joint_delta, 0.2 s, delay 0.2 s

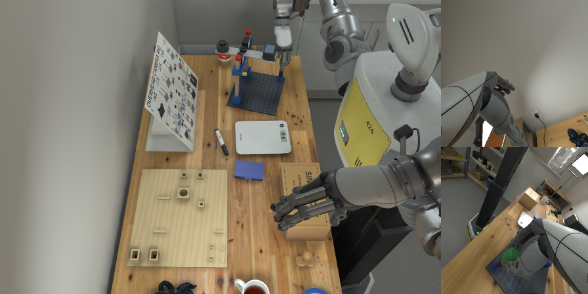R joints 31 111 -126 85 6 63 -2, 97 -680 130, 0 0 -100, 13 99 0, 23, tips 15 30 134, 26 68 136, 7 69 135, -11 46 60. L joints 62 106 5 133 -87 87 -122, 383 287 659, 49 3 -87, -87 -1 -49, 104, tips 9 10 133, 25 -112 135, 6 -113 135, -11 -113 131. Torso joints 925. Base. Camera 571 541 1229, -9 -58 -81, -99 16 0

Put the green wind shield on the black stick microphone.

R501502502507497495502485t500517495i498489497m499493498r500499501 L498498502500499502500500 B500500500
